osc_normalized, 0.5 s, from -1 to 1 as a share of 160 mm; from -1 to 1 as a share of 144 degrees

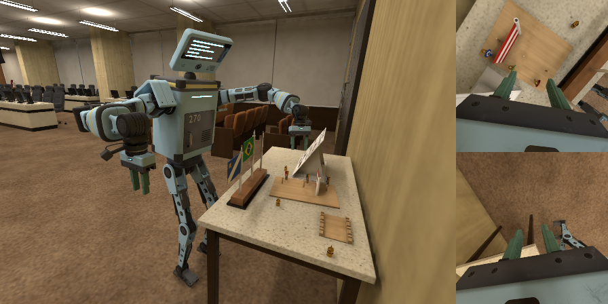R 356 -600 239, 0 0 -100, -100 -4 0, 38. L 611 230 227, 17 -24 -96, -82 -57 0, 62. Base. Camera 938 -957 568, -54 79 -31, 82 57 2

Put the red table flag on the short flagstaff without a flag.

[0.000, 0.000, 0.000, 0.000, 0.000, 0.000, 0.31, -0.002, 0.000, 0.000, 0.000, 0.000, 0.000, 0.02, 0.257, 0.472, -0.071]
